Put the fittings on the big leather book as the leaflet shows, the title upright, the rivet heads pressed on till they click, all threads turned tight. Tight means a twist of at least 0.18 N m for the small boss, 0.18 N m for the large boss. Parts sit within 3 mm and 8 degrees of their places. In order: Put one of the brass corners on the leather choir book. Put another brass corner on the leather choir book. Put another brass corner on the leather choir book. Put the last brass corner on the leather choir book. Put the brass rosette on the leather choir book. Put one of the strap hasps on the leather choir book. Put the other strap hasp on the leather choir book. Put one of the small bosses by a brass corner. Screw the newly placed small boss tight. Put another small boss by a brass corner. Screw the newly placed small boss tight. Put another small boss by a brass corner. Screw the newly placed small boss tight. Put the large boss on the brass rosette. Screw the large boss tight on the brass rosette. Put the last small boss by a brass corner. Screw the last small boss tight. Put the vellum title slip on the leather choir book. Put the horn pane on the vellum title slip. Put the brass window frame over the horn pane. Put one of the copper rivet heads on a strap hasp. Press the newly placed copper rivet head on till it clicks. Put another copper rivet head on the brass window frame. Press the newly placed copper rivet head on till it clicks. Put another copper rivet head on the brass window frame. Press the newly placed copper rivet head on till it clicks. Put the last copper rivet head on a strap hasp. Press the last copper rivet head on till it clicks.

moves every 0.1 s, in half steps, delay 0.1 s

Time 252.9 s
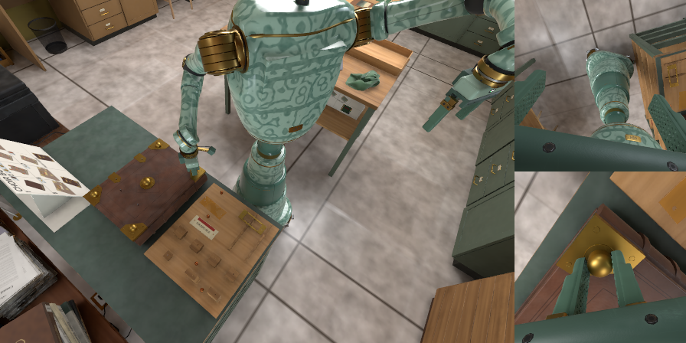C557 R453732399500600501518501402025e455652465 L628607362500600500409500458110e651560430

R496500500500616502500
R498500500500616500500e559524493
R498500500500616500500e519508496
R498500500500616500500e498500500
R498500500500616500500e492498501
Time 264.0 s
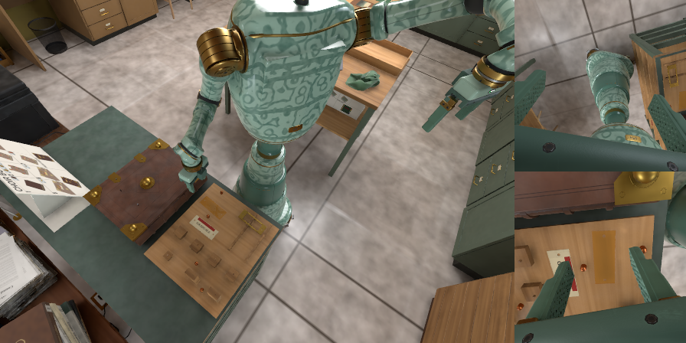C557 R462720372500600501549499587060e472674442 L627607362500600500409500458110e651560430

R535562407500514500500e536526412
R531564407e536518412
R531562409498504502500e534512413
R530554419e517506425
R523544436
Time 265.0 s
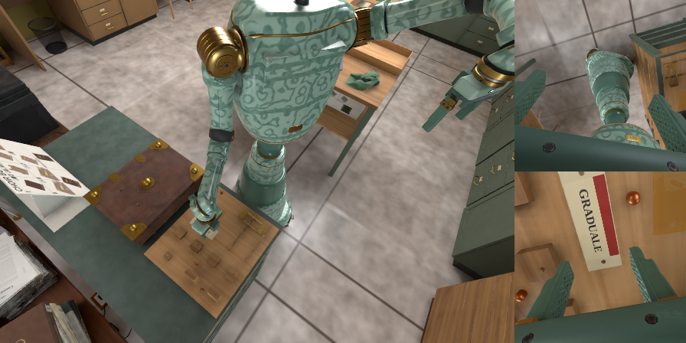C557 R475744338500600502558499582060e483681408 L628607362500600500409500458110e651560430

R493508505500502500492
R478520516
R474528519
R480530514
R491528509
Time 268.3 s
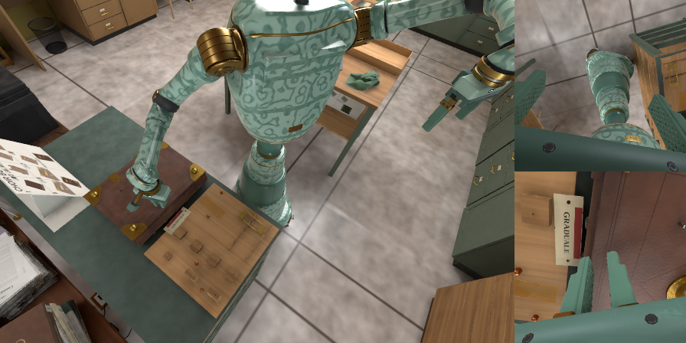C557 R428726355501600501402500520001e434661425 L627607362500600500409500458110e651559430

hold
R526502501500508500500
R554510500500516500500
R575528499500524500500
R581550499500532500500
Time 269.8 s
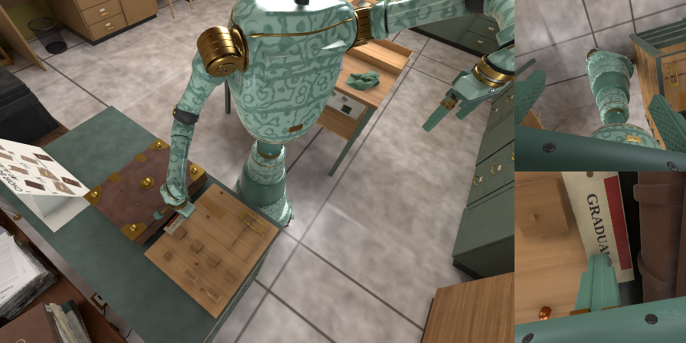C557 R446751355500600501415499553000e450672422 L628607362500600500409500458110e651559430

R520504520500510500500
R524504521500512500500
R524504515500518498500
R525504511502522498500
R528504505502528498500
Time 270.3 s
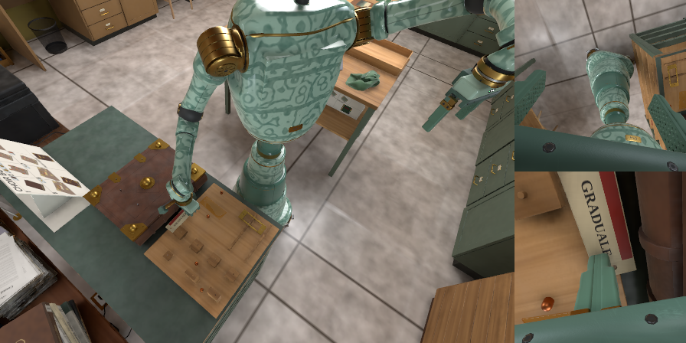C557 R451751359499600501422499562000e454674426 L628607362500600500409500458110e651559430

R526504499500532500500
R525504493500534500500
R525504489500536500500
R524504485500538500500
R518504484500534500500
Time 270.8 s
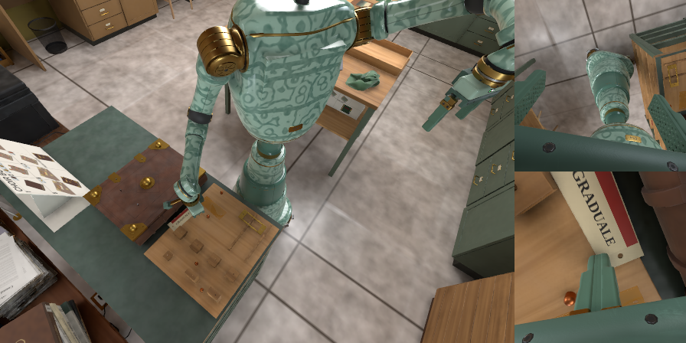C557 R458751358499600502443498582000e463677426 L628607362500600500409500458110e651559430

R511504489498522498500
R505504495
hold
hold
R500498498
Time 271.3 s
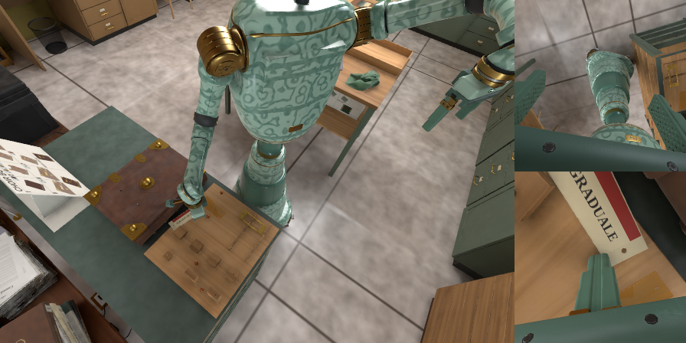C557 R460751356500600501458499591000e467678424 L628607362500600500409500458110e651559430

R500490500500498500500
R492484501500490500500
R483482506500480500540
R475484507500472500540
R473488507500468500534
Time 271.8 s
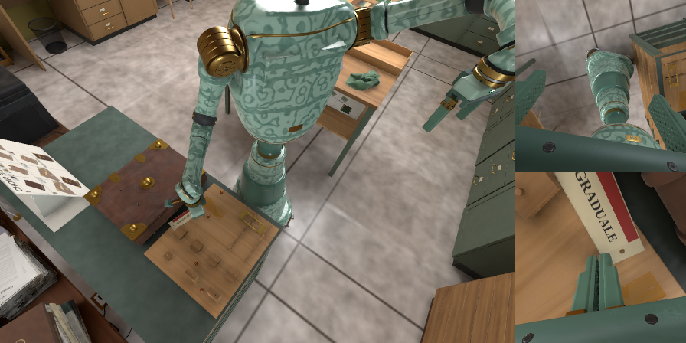C557 R459749356500600501453499588002e465678425 L628607362500600500409500458110e651559430

R475492505500472500500
R481496504500478500500
R490500503500488500500
hold
hold
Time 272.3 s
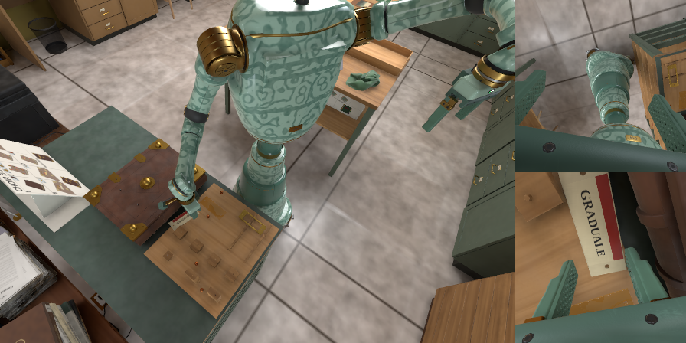C557 R453747358499600501433499574051e458675427 L628607362500600500409500458110e651559430

hold
R498510504
R495520505502502500500
R496520504
R498516500
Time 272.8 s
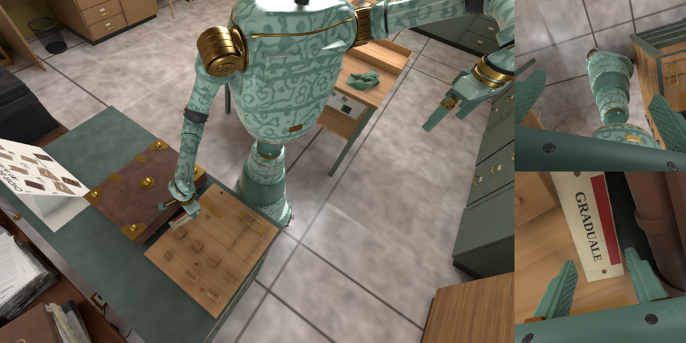C557 R452750359499600502434498575051e458675426 L628607362500600500409500458110e651559430

R500510500
R500506502498500500460
R500502502498502500460
R500502502500500500460
R500502502502500500490
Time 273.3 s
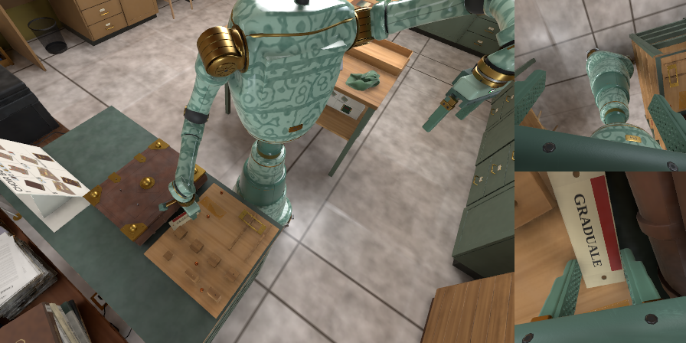C557 R452752358500600501434499575043e458675426 L628607362500600500409500458110e651559430

R500502502502500500490
R500502502500500500490
hold
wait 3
R502494504
R502484504
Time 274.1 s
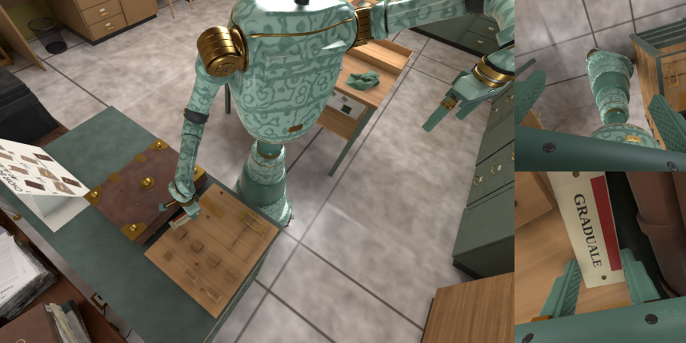C557 R452752358500600501434499575043e458675426 L628607362500600500409500458110e651559430

R504474504
R506464503
R508454499
R509444493
R503438490
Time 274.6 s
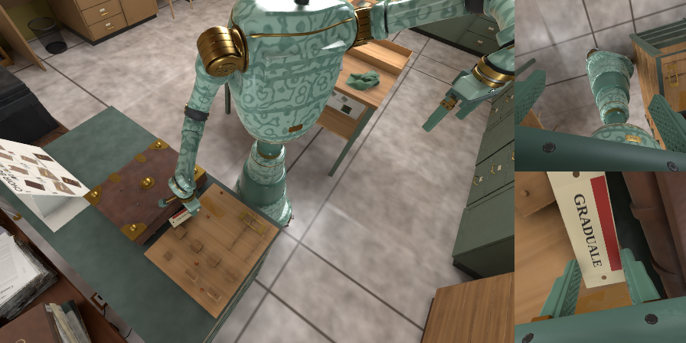C557 R454744359500600501434499575043e459675428 L628607362500600500409500458110e651559430

R497434492502496500500
R482442498502482500500
R463454506500462500500
R434468512500442498500e436470511
R409478518502428498500e426458514
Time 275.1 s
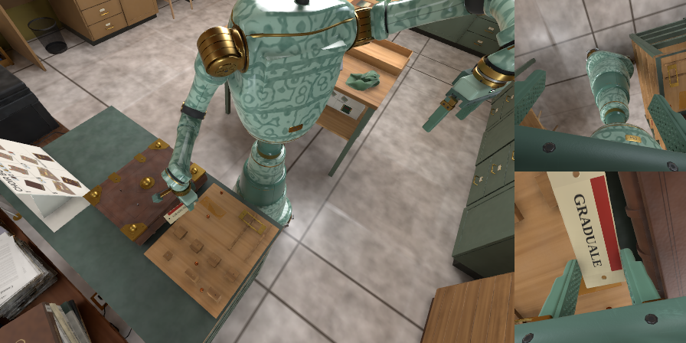C557 R451728358499600501424498565043e454673429 L628607362500600500409500458110e651559430

R397488518500424500500e428452514
R395494520500424500500e438454513
R395498520500422500500e447458510
R397500520500420500500e455462505
R397502520500420502500
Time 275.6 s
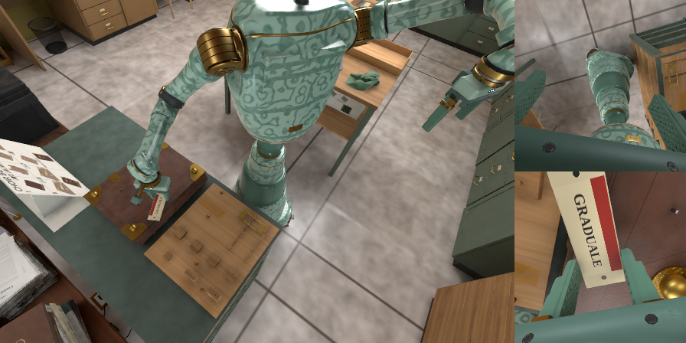C557 R424725363500600502400500501043e436661432 L628607362500600500409500458110e651560430

R395502520498422502500
R395502520498422500500
R401502521500424500500
R418502517500438502500
R438502511500454502500
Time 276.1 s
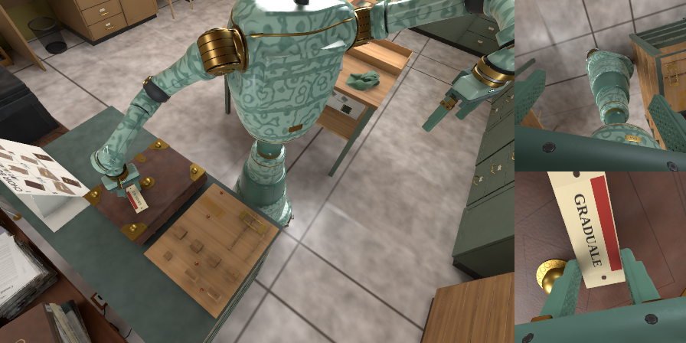C557 R396726368501600502425502434043e426652429 L627607362500600500409500458110e651559430

R467502508500474502500
R492500503500490502500
R502500502
hold
hold
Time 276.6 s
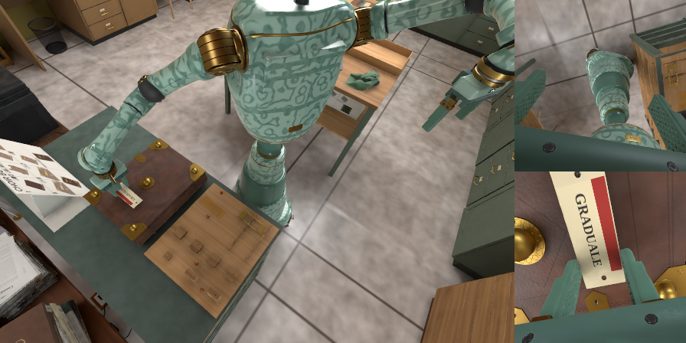C557 R388726370500600502441501419043e424650427 L628607362500600500409500458110e651559430

hold
R500510500497500492500
R500518500492500485500
R500516498
R500512500
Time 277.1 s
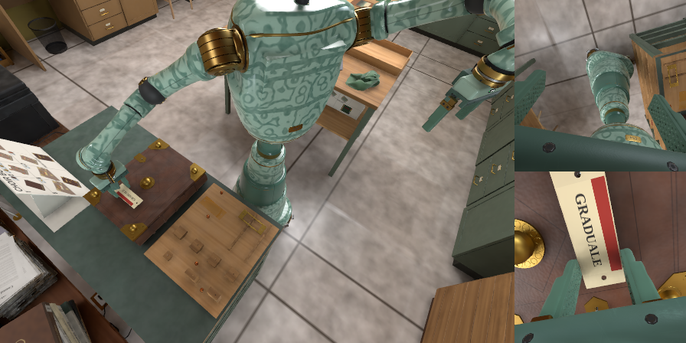C557 R388729370506600498441503419043e424651426 L628607362500600500409500458110e651559430

R500512502500500500500
R500510500
R500506500
hold
hold
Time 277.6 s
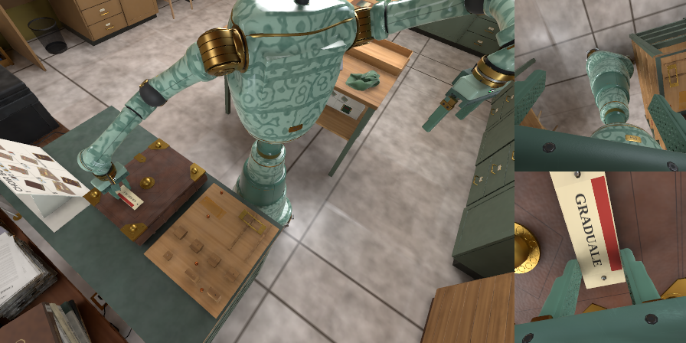C557 R388731370507600498441502419043e425653425 L628607362500600500409500458110e651559430

hold
R500502500
R500506500
R500508500
R500506500500500500510
R500502500500500500509
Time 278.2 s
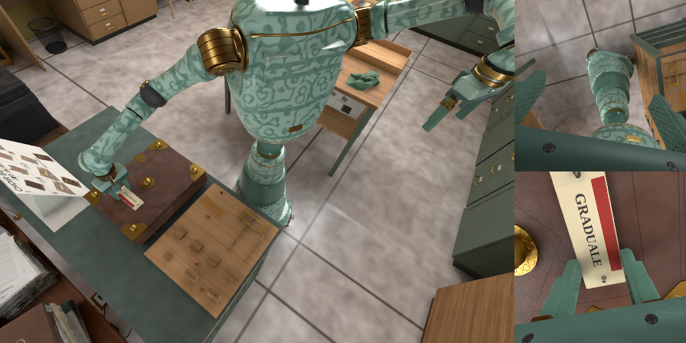C557 R388733370507600498441503419043e425653424 L628607362500600500409500458110e651559430

R500500500
hold
R502496500e504504502
R510472501e502496518
R524448503
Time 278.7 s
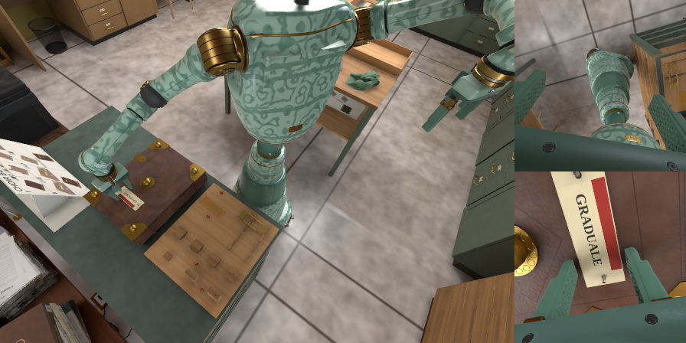C557 R388732370507600498441503419052e426654424 L627607362500600500409500458110e651560430

R558446505502502502500
R596460505502504502508
R616482505
R622498504500502500500e530516538
R625510502502504500500e535524528
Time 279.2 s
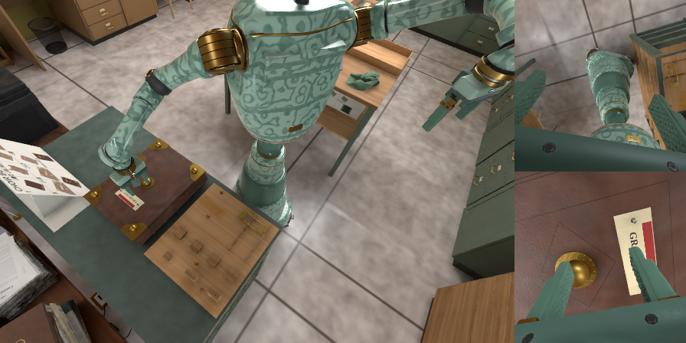C557 R409722371504600499440501420060e428651437 L628607362500600500409500458110e651559430

R625516500e536526518
R625518502500502500500e539528513
R625518502500504500500e543532509
R623522502e548538502
R619530502502502500500e553542498
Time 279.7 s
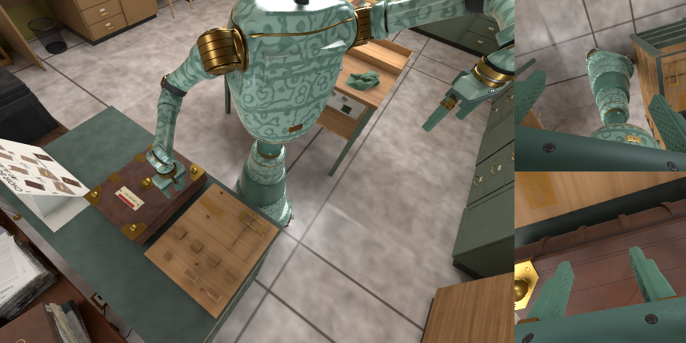C557 R443727371503600499437501422060e438659442 L628607362500600500409500458110e651559430

R610546503502502500500e559542493
R598558501500502500500
R570562500500502500500
R538556500500502500500
R514534502
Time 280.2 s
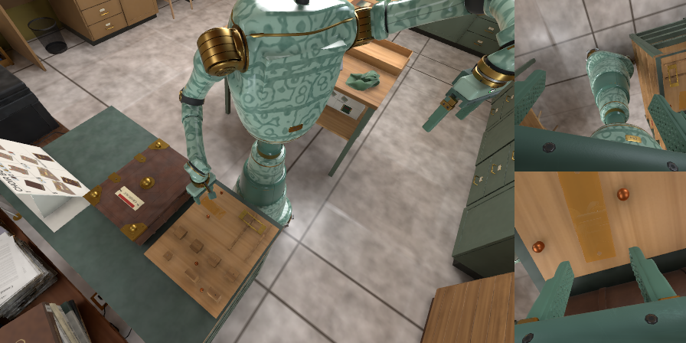C557 R467741371502600500435501424060e453669440 L628607362500600500409500458110e651559430

R502512500
R500500500500500500500
hold
hold
R511512489500500502492
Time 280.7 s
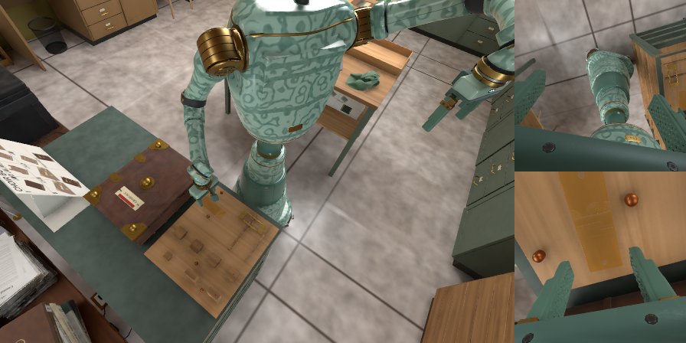C557 R468744371502600500435501424060e455670439 L628607362500600500409500458110e651559430

R522526480502498502500
R520532480502498502500
R512530487502498502500
R504522496
R502512500500500500460
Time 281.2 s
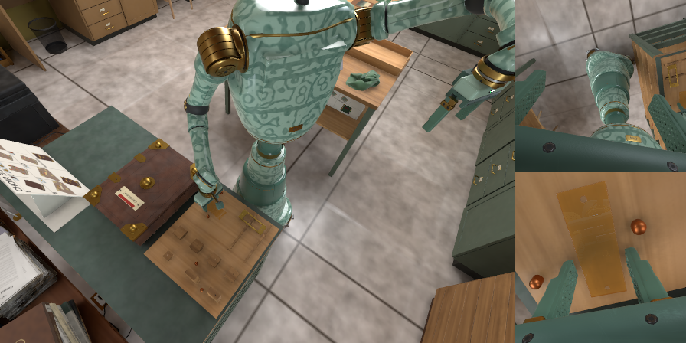C557 R472751368500600501436501423052e458673434 L628607362500600500409500458110e651559430

R500504502500500500460
R500502500500500500490
R500502500500500500490
R500502500500500500490
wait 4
R500476500
R498448500
